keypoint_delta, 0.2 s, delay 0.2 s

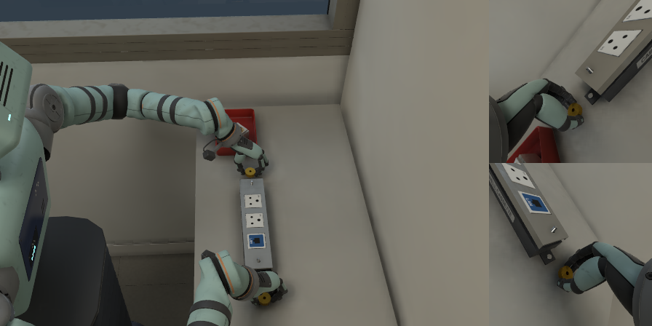R 48 996 520, 0 100 0, 93 0 37, 22, tips 13 22 104, 18 57 105, 4 56 105. L 20 997 873, -1 100 0, -100 -1 2, 22, tips 13 -22 104, 18 -57 105, 3 -57 105. Base. Camera 1011, 0 74 67, 100 -1 0

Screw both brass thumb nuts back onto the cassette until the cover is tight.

R500479501516499506485499494t501509498i500492498m500496499 L500479499516501500485501501t501491498i499508498m500503499 B500500500
